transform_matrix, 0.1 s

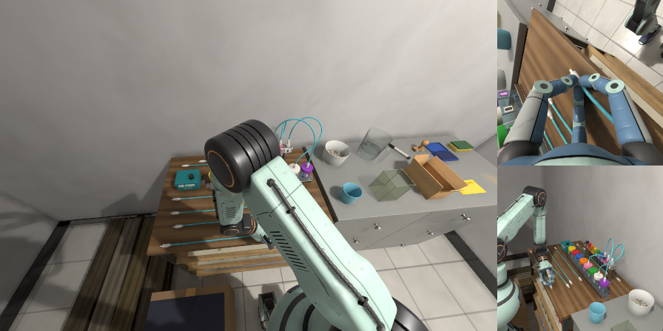R 284 57 815, 2 -72 -69, -1 69 -72, 5, tips 0 -13 147, 9 2 144, -9 2 144. Base. Head -6 50. Camera 47 202 1552, 64 -7 -77, -11 -99 0
matrix: -1.000 -0.010 0.015 0.284 -0.018 0.694 -0.720 0.057 -0.003 -0.720 -0.694 0.815; gripper: 0.005; thumb: 0.000 -0.013 0.147; index: 0.009 0.002 0.144; middle: -0.009 0.002 0.144
base: 0.000 0.000 0.000
head: -0.105 0.872

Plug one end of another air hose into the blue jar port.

matrix: -1.000 0.012 -0.020 0.283 0.022 0.717 -0.697 0.059 0.006 -0.697 -0.717 0.836; gripper: 0.000; thumb: 0.000 -0.010 0.146; index: -0.005 -0.001 0.136; middle: 0.004 -0.001 0.136
